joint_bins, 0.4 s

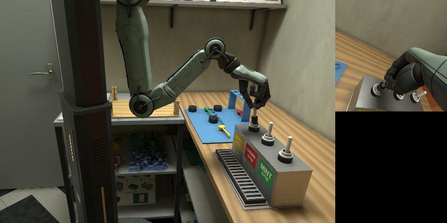R joints 42 -1 138 -2 -89 3, 431 -298 243, 15 -13 -98, 69 -70 20, 0, tips 20 47 148, 31 63 150, 8 68 149, -13 52 67. Torso joints 771. Base. Camera -309 -800 533, 53 77 -37, 83 -56 3

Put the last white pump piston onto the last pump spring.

128 140 111 128 113 128 0 128 128 128 128 128 128 128 128 128 128 128 128 128 128 128 128
